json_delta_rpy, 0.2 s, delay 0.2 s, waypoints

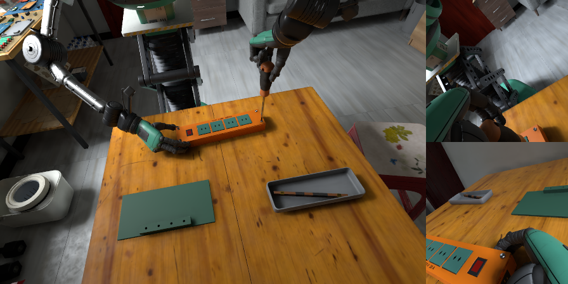R 475 31 705, -24 80 -55, 96 28 -1, 68, tips 15 7 125, 23 91 125, 6 90 125, -10 43 56, -22 42 51. L 485 305 901, -4 -8 -100, 99 16 -5, 23, tips 16 -29 124, 24 -65 125, 6 -68 126, -10 -43 56, -21 -38 54. Base. Camera 969 127 1237, -64 1 -77, 13 99 -10

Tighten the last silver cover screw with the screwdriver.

{"right": {"position": {"x": 0.0, "y": 0.1, "z": 0.1}, "rotation": {"roll": 0.0, "pitch": 0.1, "yaw": 0.1}, "grip": 0.55, "thumb": {"thumb_x": 1.2, "thumb_y": 29.0, "thumb_z": -4.0}, "index": {"index_x": -0.7, "index_y": -15.7, "index_z": -0.1}, "middle": {"middle_x": 0.6, "middle_y": -16.0, "middle_z": -2.0}, "ring": {"ring_x": -0.2, "ring_y": -0.5, "ring_z": -0.4}, "little": {"little_x": 0.8, "little_y": -0.9, "little_z": 0.8}}, "left": {"position": {"x": -5.3, "y": -0.1, "z": -0.2}, "rotation": {"roll": 0.3, "pitch": -0.1, "yaw": 48.2}, "grip": 0.09, "thumb": {"thumb_x": 0.4, "thumb_y": -25.8, "thumb_z": -9.1}, "index": {"index_x": -1.6, "index_y": 10.6, "index_z": -3.8}, "middle": {"middle_x": 0.1, "middle_y": 15.8, "middle_z": -6.2}, "ring": {"ring_x": 0.7, "ring_y": 0.7, "ring_z": 0.4}, "little": {"little_x": 0.8, "little_y": -0.1, "little_z": 0.1}}, "base": {"forward": -0.2, "left": -0.3, "turn_left": 0.0}}
